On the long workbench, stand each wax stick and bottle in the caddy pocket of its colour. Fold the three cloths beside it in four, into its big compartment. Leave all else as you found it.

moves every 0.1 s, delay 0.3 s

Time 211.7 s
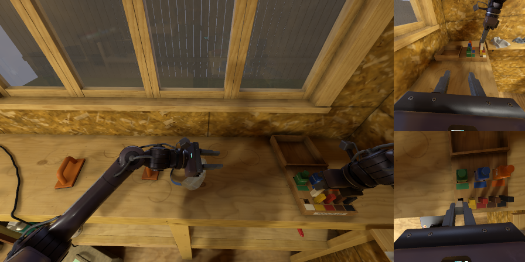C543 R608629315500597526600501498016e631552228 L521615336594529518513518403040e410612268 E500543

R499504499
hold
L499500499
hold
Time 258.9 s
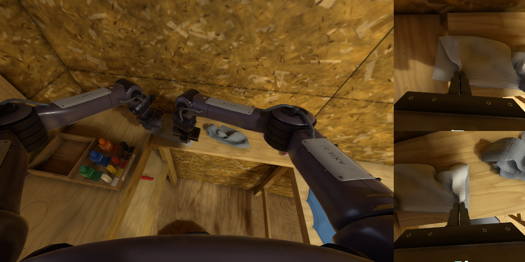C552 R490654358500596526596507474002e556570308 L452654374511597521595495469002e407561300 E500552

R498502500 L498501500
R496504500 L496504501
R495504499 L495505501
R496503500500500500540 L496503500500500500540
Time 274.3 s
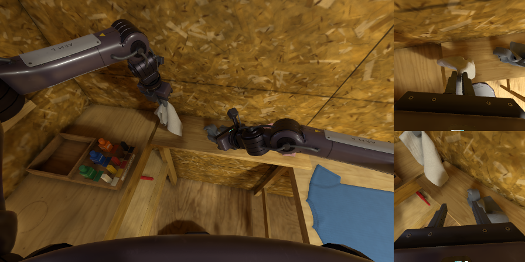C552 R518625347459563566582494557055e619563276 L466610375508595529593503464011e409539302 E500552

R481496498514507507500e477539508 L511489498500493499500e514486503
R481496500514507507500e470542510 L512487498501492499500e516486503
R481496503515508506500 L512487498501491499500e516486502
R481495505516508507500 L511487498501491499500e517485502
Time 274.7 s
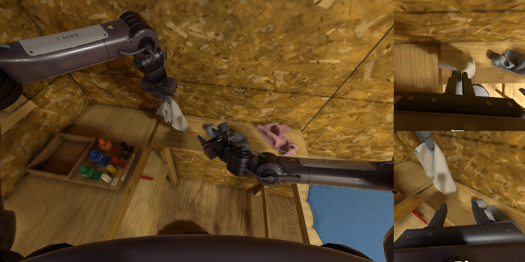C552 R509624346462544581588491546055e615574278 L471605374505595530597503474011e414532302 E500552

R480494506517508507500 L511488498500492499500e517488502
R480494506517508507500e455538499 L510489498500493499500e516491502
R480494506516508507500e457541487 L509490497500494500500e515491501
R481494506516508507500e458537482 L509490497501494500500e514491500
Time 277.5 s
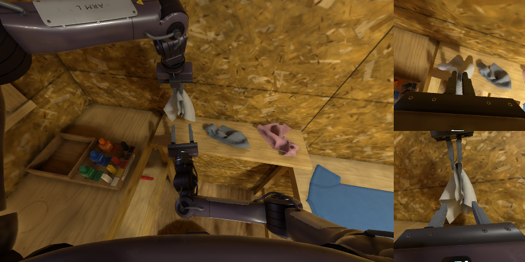C552 R486619353490474596600500510055e560617270 L483593373499595532600500503011e429519303 E500552

hold
hold
hold
R500499499500500500489
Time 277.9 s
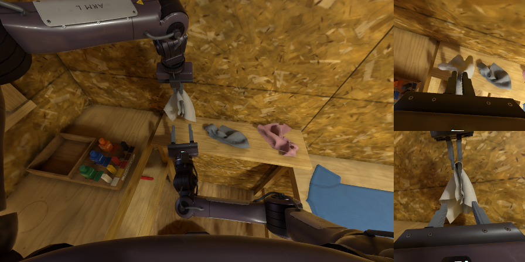C552 R486619353490474596600500510055e560617270 L483593373499595532600500503011e429519303 E500552

L500500499498500500500
L500501500495500500500
L500501501493500500500e516499503
L500502501491500500500e522496502
L500502502490500500500e528498503
L500502501489500500500e534502504
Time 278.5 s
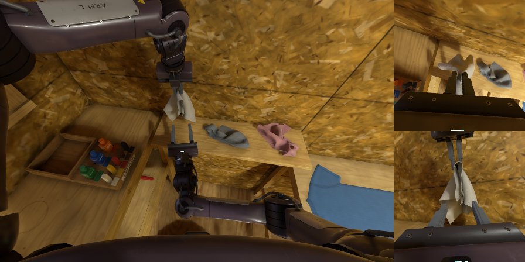C551 R485619353490475596600500510055e560617270 L483594374499596528600500503011e431520303 E500552

R501499498 L499502501489500500500e538505504
L499502501490500500500
L500501500493500500500e532509502
L501500499496500500500
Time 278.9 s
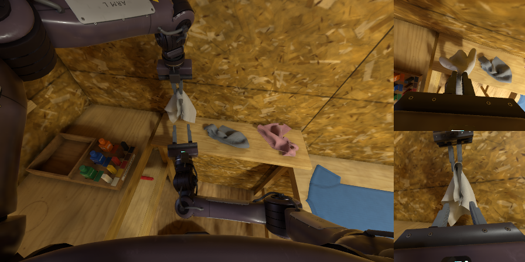C552 R485620353490475596600500510044e560617270 L483595375499599513600501503011e441518304 E500552

L500499498497500500500
hold
hold
hold
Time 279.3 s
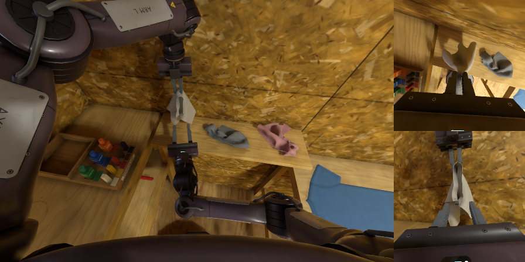C552 R485619353490475596600500510044e560617270 L483595376499600501600501502011e453520304 E500552

hold
hold
L499500496
hold
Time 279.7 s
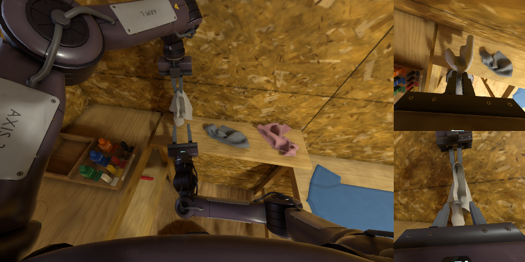C552 R485619353490475596600500510044e560617270 L483595376499600500600501502011e455521305 E500552

hold
hold
hold
hold
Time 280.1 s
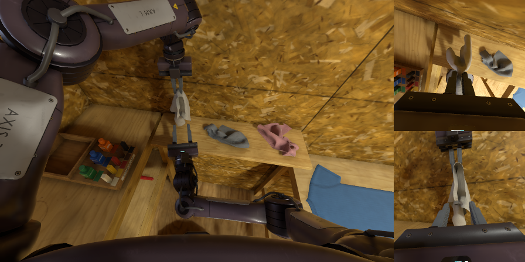C552 R485619353490475596600500510044e560617270 L483596376499600500600501502011e455521305 E500552

hold
hold
hold
hold
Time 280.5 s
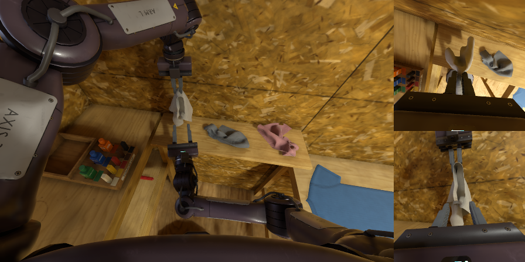C552 R485619353490475596600500510044e560617270 L482596376499600500600501502011e455521305 E500552

hold
hold
hold
hold
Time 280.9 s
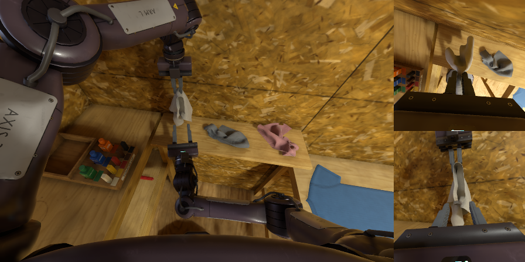C552 R485619353490475596600500510044e560617270 L482596376499600500600501502011e455521305 E500552

hold
hold
hold
hold
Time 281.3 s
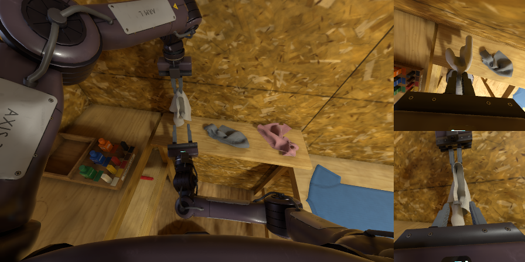C552 R485619353490475596600500510044e560617270 L482596376499600500600501502011e455521305 E500552

R500499499501499501512
R500499500501498502500e501501496
R501498501500497502500e505502495
R501497502500495504500e509501497
R500496503501492505500e511501497
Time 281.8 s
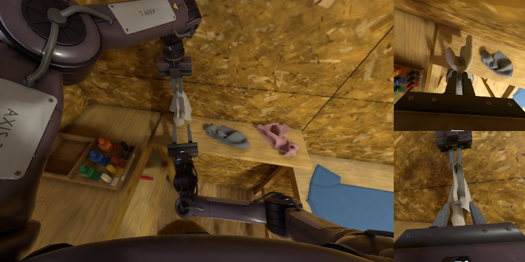C552 R485619353490474596599501510044e560617270 L482596376499600500600501502011e455521305 E500552

R500496504501491506500e513500496
R501496505501489508500e515498500
R500495507501487509500
R500493508501487509500
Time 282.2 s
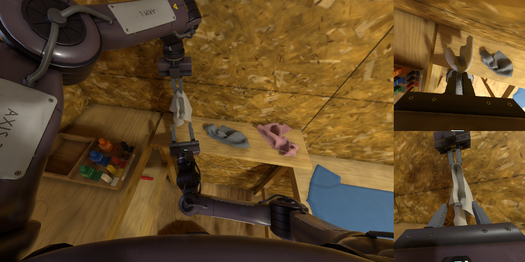C552 R485618355484473595598506518056e564618268 L483596376499600500600501502011e455521305 E500552

R499493509501488509500
R497493511501490507500
R496492513501493504500
R495492513500496502500
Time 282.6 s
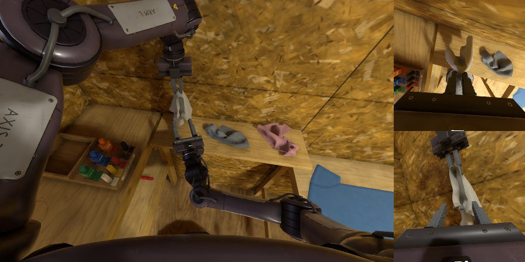C552 R485616358471469590592518536056e571617269 L482596376499600500600501502011e455521305 E500552

R494493512
R495495509500500501500
R497497505
hold
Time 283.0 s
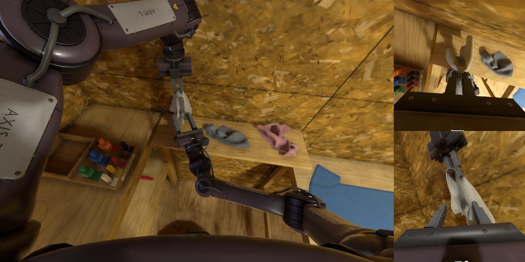C552 R484614364464465586585525546056e572614272 L482596376499600500600501502011e454521305 E500552

R500498499
hold
hold
hold
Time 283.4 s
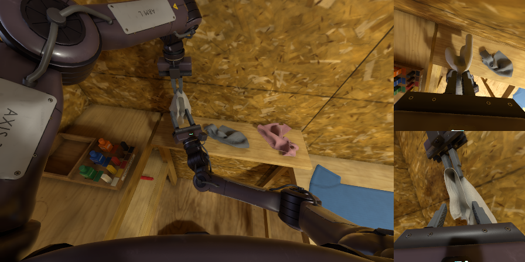C552 R482612367464465586585526546056e570614273 L483596376499600500600501502011e455521304 E500552

hold
hold
hold
hold
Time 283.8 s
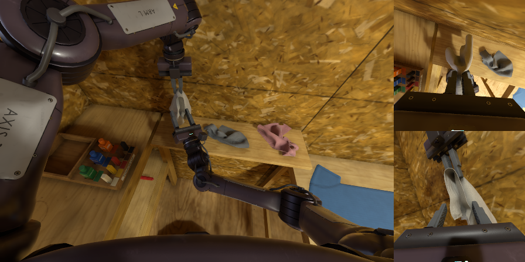C552 R482612367464465586585526546056e570614274 L482596376499600500600501502011e454521305 E500552

hold
R500499499500499500460
R500499499500499500460
R500499498500500500460
R499499498500500500460
R499499498500500500464
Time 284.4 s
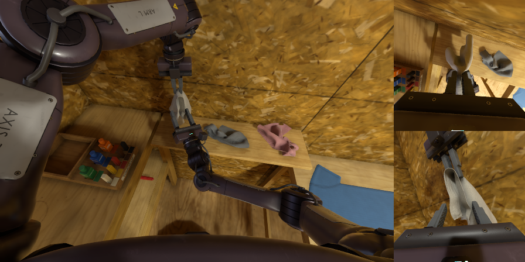C552 R483612367463465586585526546056e571614274 L482596376499600500600501502011e454521305 E500552

R500499499
hold
hold
hold
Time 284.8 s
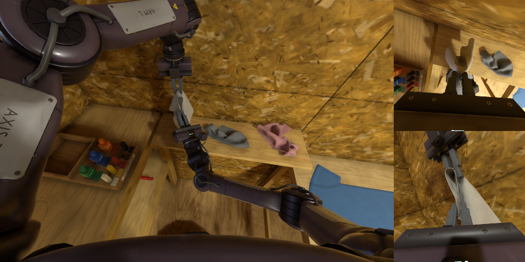C552 R482612367463465586585526546003e571614274 L482596376499600500600501502011e454521305 E500552

hold
hold
hold
hold
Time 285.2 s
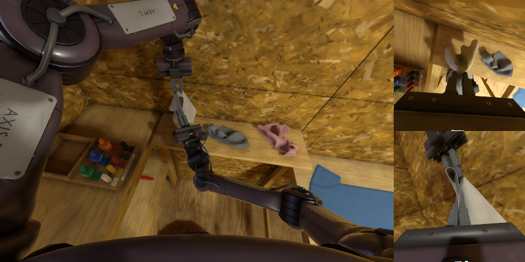C552 R482612367463465586585526546002e571614274 L482596376499600500600501502011e454521305 E500552

hold
hold
hold
hold
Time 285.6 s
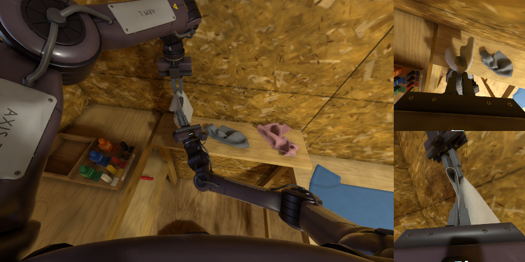C552 R482612367463465586585526546002e571614274 L482596376499600500600501502011e454521305 E500552

hold
hold
hold
hold
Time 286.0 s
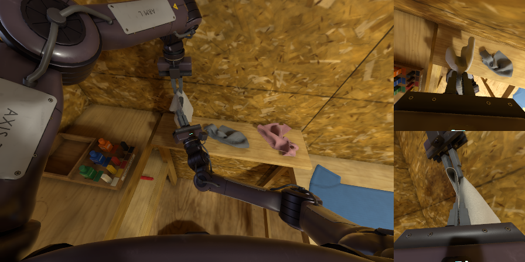C552 R482612367463465586585526546002e571614274 L482596376499600500600501502011e454521305 E500552

hold
hold
hold
hold
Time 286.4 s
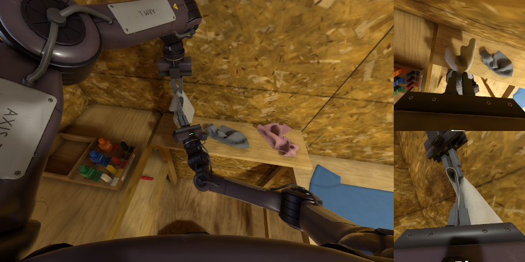C552 R482612367463465586585526546002e571614274 L482596376499600500600501502011e454521305 E500552

R500499498500500498500 L499500497500500499500
R501498498500500496500 L499500497500500497500
R502497497500500494500 L498500496500500495500
R503496497499499491500e516491508 L497499495500500494500
R503495496498499487500e522487510 L497499494501500492500
R505493496498499484500 L498499494501500489500
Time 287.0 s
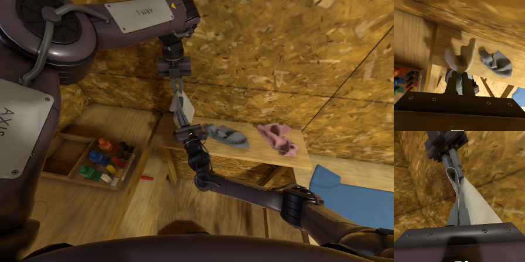C552 R483612367462466586585523546002e572614274 L482596376501600500600499502011e453521305 E500552

R505493495498499482500 L497498495500500488500
R505493495498499482500 L496498495500500488500e472504498
R506494495498499482500 L497498494500500488500e472505497
R506494496498498482500 L497498494500499488500e472508497
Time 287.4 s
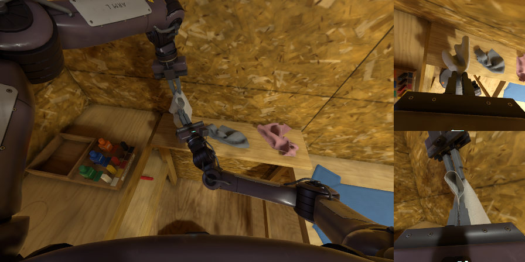C552 R484610366456476587588508547002e581609277 L481596375514599501599486502011e439520305 E500552

R505493496497498483500 L497498495500499489500
R505493496496498483500 L497498495499500489500
R504492497494497484500 L497498495498500489500
R502492497493496485500 L497498496497499490500
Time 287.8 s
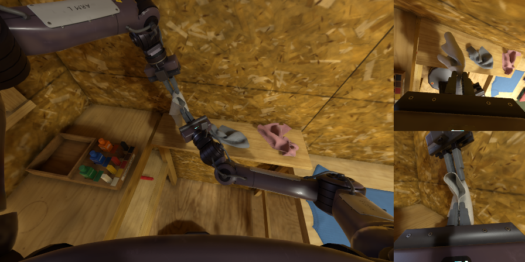C552 R487608364450493586586485549002e592601279 L480595373532595501595468503011e425522303 E500552

R501492497492495485500 L498498496497499492500
R501491497490495485500 L498499495496500492500
R501491497489495485500e505476514 L499498495496500492500
R501492497489494486500 L498498496496499492500
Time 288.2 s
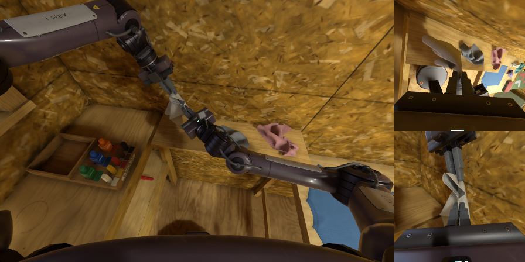C552 R489605363447513584578469554002e600593281 L479594372547588498588453505009e416526301 E500552

R501493497489494485500 L497499496495499492500
R501493496489494485500 L498498495495499492500
R501493496490495486500 L498498495496499492500
R502493496490495486500 L497498496496499492500
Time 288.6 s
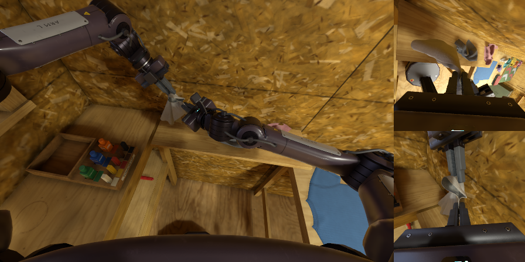C552 R489601363446537576566462565002e602583286 L478594371557582494582443509009e412530301 E500552

R502494496491496488500 L498499496496499494500
R503495496493497490500 L499499496497499495500
R503497496495498493500
R502498497497499496500 L501499496499500498500
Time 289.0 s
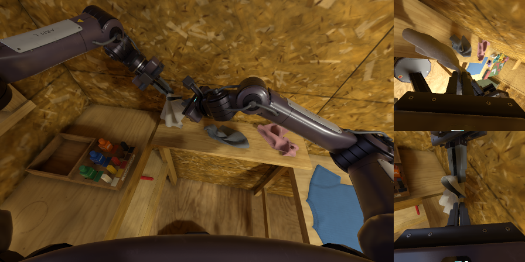C552 R490597362451558564552460576002e595576295 L477594370567573489574434514009e410534300 E500552

R502499498499499498500
L501499498
hold
hold
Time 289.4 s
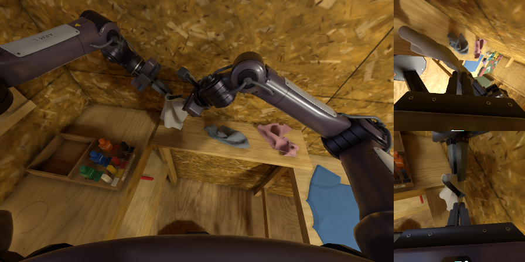C552 R491596361456568558545461580002e590571300 L476593369571569487570431517009e409536300 E500552

hold
R500499498
L502499498
L502498498
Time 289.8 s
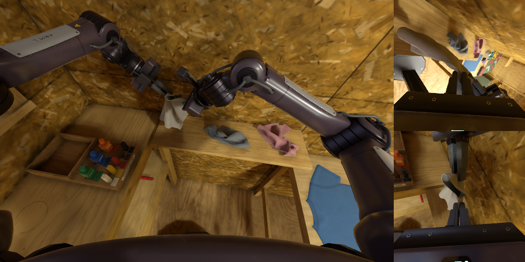C552 R491596361456569557544461581002e590570300 L476593369571569487570431517009e408536300 E500552

hold
hold
hold
hold
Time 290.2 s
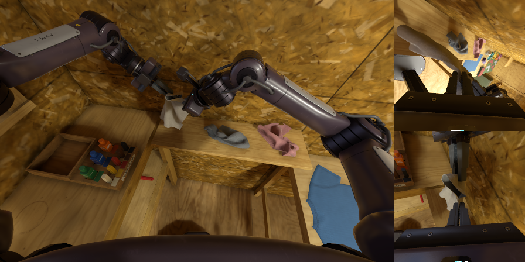C552 R490596361456569557544461581002e590570301 L477593369571569487570431517009e409536300 E500552

hold
hold
hold
hold
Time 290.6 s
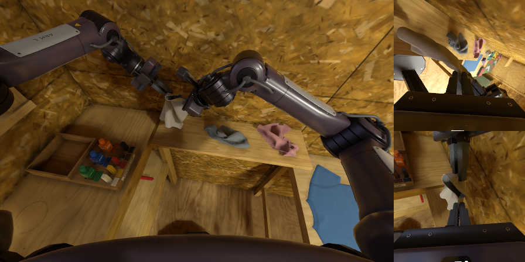C552 R490596361456569557544461581002e590570301 L477593369571569487570431517009e409536300 E500552

hold
hold
hold
hold
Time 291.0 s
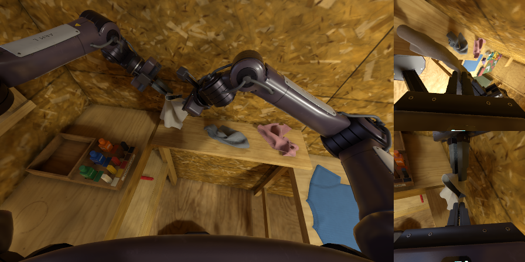C552 R490596361456569557544461581002e590570301 L477593369571569487570431517009e409536300 E500552

hold
hold
hold
hold
